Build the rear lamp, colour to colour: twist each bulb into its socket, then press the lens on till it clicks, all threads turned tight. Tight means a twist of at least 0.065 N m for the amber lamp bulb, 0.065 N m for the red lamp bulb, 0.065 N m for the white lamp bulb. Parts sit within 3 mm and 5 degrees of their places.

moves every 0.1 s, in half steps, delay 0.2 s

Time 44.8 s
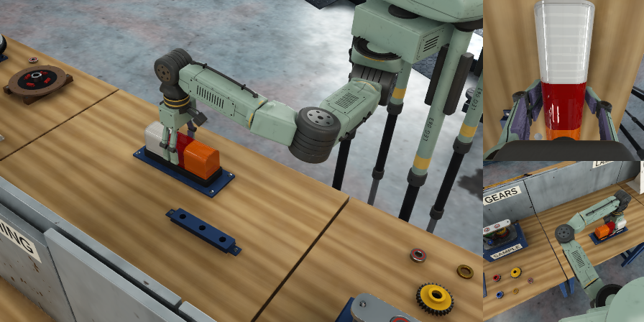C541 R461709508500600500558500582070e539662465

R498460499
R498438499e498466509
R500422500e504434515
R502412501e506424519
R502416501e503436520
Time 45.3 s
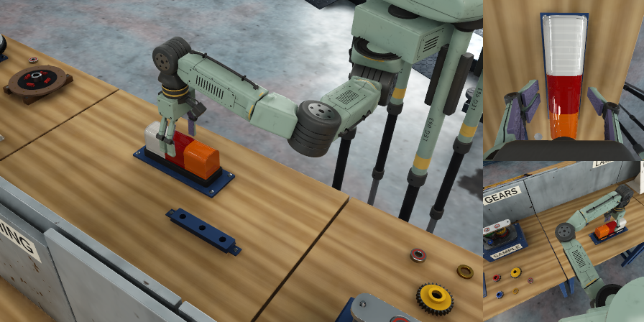C541 R461699508500600500558500582084e539658466

R499430502
R498446499
R500462500
R500478500
hold
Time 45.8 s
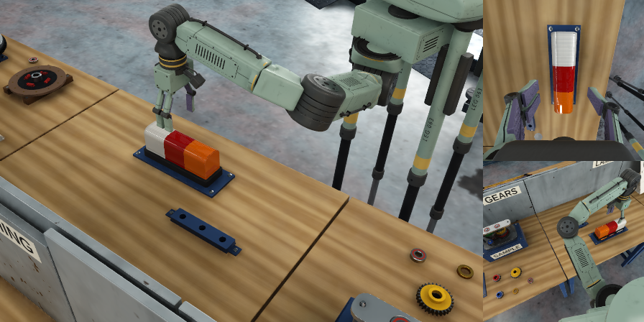C541 R461681508500600500558500582084e540645470

R500498500
hold
hold
hold
hold
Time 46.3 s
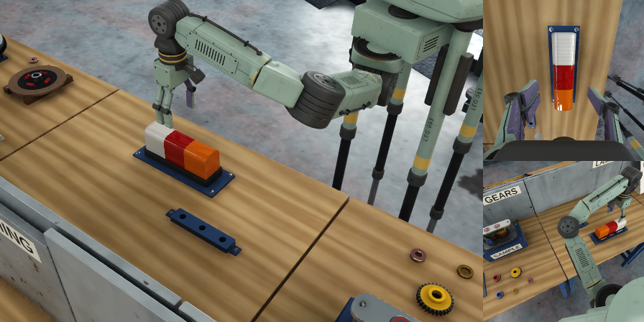C541 R461679508500600500558500582084e539644471

hold
hold
hold
hold
hold
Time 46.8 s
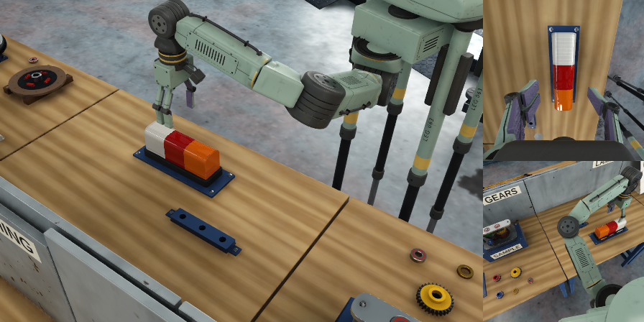C541 R461679508500600500558500582084e539644471

done
